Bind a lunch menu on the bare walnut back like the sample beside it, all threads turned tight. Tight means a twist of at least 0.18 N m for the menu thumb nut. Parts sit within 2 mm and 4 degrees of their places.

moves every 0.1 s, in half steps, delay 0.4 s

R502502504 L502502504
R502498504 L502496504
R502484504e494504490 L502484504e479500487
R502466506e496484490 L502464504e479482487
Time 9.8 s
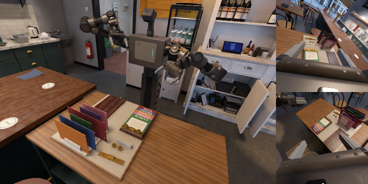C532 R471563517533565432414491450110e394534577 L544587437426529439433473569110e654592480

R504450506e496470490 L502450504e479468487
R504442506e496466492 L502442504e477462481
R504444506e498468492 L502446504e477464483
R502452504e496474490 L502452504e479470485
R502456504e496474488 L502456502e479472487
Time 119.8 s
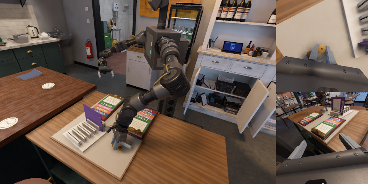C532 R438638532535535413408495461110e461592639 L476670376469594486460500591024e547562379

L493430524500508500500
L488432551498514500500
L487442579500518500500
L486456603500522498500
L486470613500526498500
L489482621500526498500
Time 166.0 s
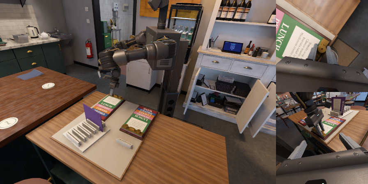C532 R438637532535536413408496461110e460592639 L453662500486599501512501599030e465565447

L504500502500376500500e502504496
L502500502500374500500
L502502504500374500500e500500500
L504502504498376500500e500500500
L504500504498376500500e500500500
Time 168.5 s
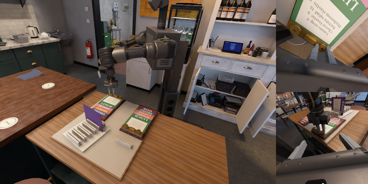C532 R438637532535536413408495461110e460592639 L454662500500600500404500526023e464560450

L498502502500626502500
L498502502500628502500e502508496
L498504502500626502500
L500504502500624500500e502512494
L500504502500626502500
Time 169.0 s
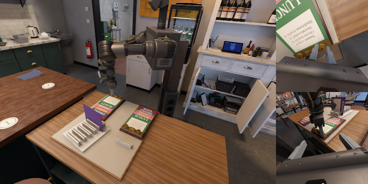C532 R438638532535536413408496461110e460592639 L454662500501600500479500598023e463554454

Re489498482 L500504502500628500500e502510490
L502504502500628500500
Re489494480 L502504504500626500500e502510492
L502504504500628500500
Re489496480 L502504504500628500500e502506494
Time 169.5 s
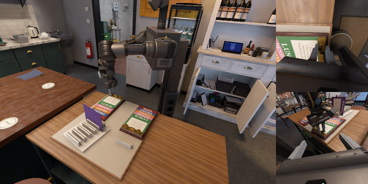C532 R438637532535536413408495461110e460592639 L453662500500600500584500554023e463554454

Re489496480 L502504504500626500500e502504496
L502504504500600500500
L504504504500554500500
hold
hold
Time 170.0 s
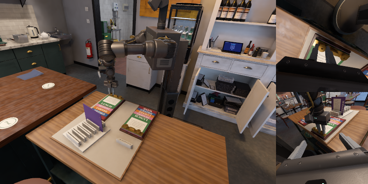C532 R438638532535536414408496461110e460591639 L453662499500600500586500450023e463554454

hold
L502500502500500500500
hold
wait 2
L502502504500496500510
L504502504500486500507
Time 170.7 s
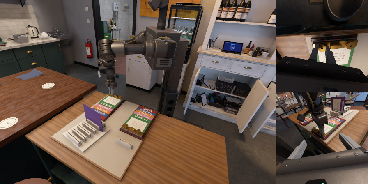C532 R438638532535536413408496461110e460591639 L453662500500600500572500430023e462553455

L504502504500446500500
L506502502500404500500
L502502504500378500500
L504502502500372500500
L504502502500372500500
L504500502500374500500
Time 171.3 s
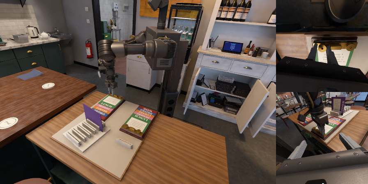C532 R438638532535536413408496461110e460591639 L453663500500600500591500458030e463555453

L502500504500372500500e506526490
L502500504498372500500
L504502504498372500500
L504502502500374500500
L502500502500374500500e508524488
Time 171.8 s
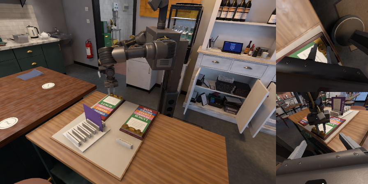C532 R438637532535536414408496461110e460591639 L453663500501600500585499553030e464563449

L502500502498372500500e502504496
L504500502498374500500
L504500504498374500500e500500500
L504502504500372500500e502500494
L502502504500372500500e500500500
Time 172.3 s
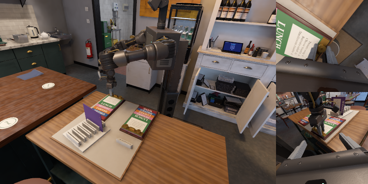C532 R438638532535536414408496461110e460591639 L453663500501600500490500600030e466568447

L502502502500372500500e500500500
L502500502500372500500
L504500502500372500500e500498498
L504500502500374498500
L502498504500372500500e498494502
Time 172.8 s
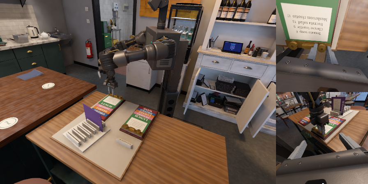C532 R438638532535536413408496461110e460591639 L453663500500600500407500537030e466568447

L504500502500372500500e500498500
L502500502498374500500
L504502502500380498470
L504502502500418500500
L502500502500472500500
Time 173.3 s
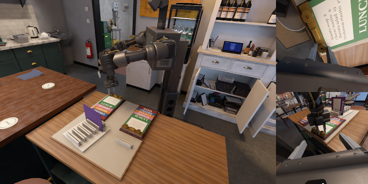C532 R438638532535536414408496461110e460591639 L453663500500600501425500434030e466567447

L502500502500540500500
L502500502500594500500e494478504
L502500502500624502500
L502500502500630500500
L502500502500630500500e492472510
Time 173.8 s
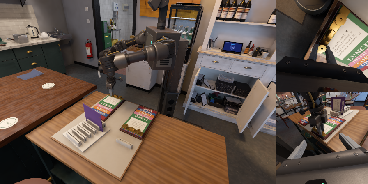C532 R438637532535536414408496461110e460591639 L453663500500600500474501403024e466571446

L502500502500630502500
L502500502500630502500
L502500502500628502500
L502500502500628502500e494474512
L500500502500628502500
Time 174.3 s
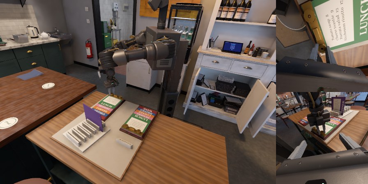C532 R438638532535536414408496461110e460591639 L453663500500600501405501468024e464563449

L500500502500630502500e493470520
L500500502500630502500
L500500502500630502500e498490506
L500500502500630502500
Re491498480 L500500502500628502500e502506494
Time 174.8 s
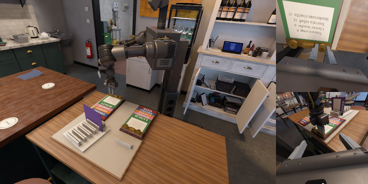C532 R438637532535536413408495461110e460591639 L454663500501600500429501571024e463556453

L500500502502630502500
L500500504502628502500e502508492
L500500504500628500500
L500500504500628500500e502508496
Re489500478 L502502504500628500500e502510492
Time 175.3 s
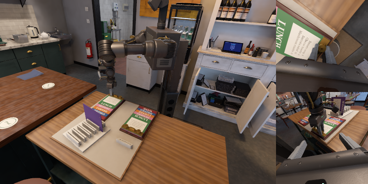C532 R438638532535536413408496461110e460591639 L454663500501600499533500594024e463554454

L502502504500630500500e504512490
Re489498476 L502502504500630500500e502504494
Re489496478 L504502504500628500500e502506494
L504502504500622500500
L504502504500578500500
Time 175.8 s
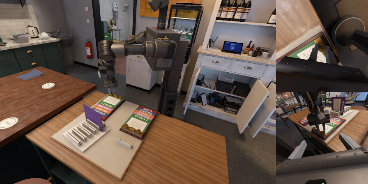C532 R438637532535536413408495461110e460592639 L453663500500600500600500500024e463554454

L504500504500534500500
hold
hold
L504500504500496500510
L504500504500486500506
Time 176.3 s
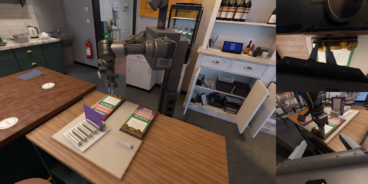C532 R438638532535536414408496461110e460592639 L453663500500600500571500429024e462553455

L504500504500448500500
L504500502500404500500
L504500502500378500500
L504500500500372500500
L504502502500374500500
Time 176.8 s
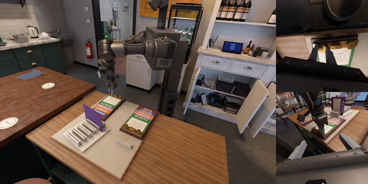C532 R438638532535536414408496461110e460592639 L453663500500600500579500439030e463554454

L504502502500372500500
L504500504500372500500
L502500502500372500500e506522490
L504502502498372500500
L502500502498374500500
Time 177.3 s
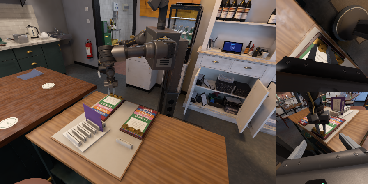C532 R438638532535536414408496461110e460592639 L453663500500600500595500531030e464562450

L504500504500374500500
L502500502500372500500e504512494
L504502502500372500500
L502500502500374500500e500500500
L504502502500372500500e500498498
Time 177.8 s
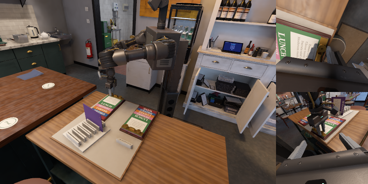C532 R438638532535536413408496461110e460592639 L453663500500600500505500600030e466568447

L502500504500374500500e500500500
L504500504500372498500e500500500
L504500502500372498500
L502500502500374500500e500496498
L504502502498374500500
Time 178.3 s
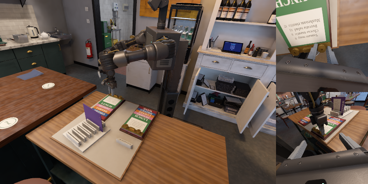C532 R438638532535536414408496461110e460592639 L453663500500600500419500559030e466568447

L502500502498374500500e498492502
L504502502500372498500e500498498
L502498502500374500500
L504500504500380500470
L504502502500418500500
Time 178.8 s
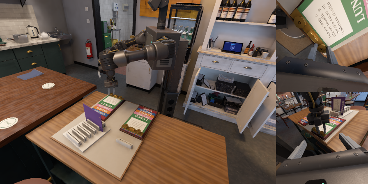C532 R438637532535536414408496461110e460592638 L453663500500600500411500454030e466569447

L502502502500472500500
L502500502500540500500
L502500502500594500500e494478504
L502500502500624500500
L502500502500630500500
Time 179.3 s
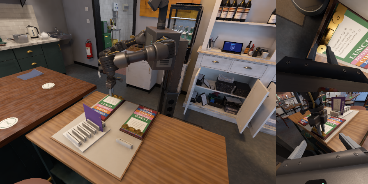C532 R438637532535536413408496461110e460592639 L453663500500600501481501402025e467571446

L502500500500632502500e494474506
L502500500500630502500
L502502500500628502500
L502502500498628502500e493474516
L500502500498630502500
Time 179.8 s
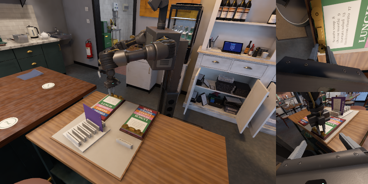C532 R438637532535536413408496461110e460592639 L453663500500600500413501450025e465565448

L500502500500630502500
L500502500500630502500e495472514
L500502500500630502500
Re489496480 L500502502500628502500e498490506
L500502502500628502500
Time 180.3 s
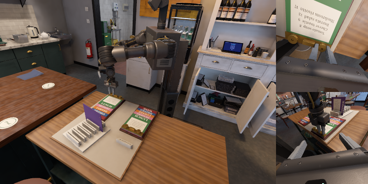C532 R438637532535536413408495461110e460592638 L454663500501600500417500556025e463558451

Re489496480 L498502502500628502500e502506496
L498502502500628502500
Re489496480 L498502502500630502500e502508492
L500502504502630502500
Re489496480 L500502504502628500500e502508490
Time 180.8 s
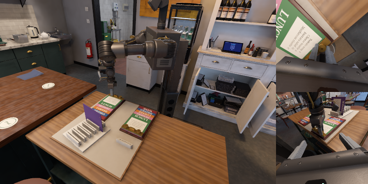C532 R438637532535536414408496461110e460592638 L454663500501600500513500599025e463554454

L500502504500630500500e502506496
Re489496480 L500502504500630500500e502512490
L500502504500628500500e502504496
Re489494480 L500502504500626500500e502506494
L502502504500622500500
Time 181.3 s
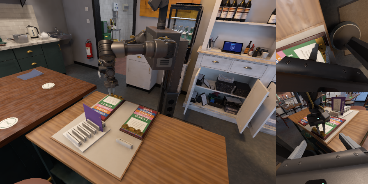C532 R438638532535536414408496461110e460591639 L453663499500600500598500519025e463554454

L502502504500578500500
L502502504500534500500
hold
hold
L502502504500498500510
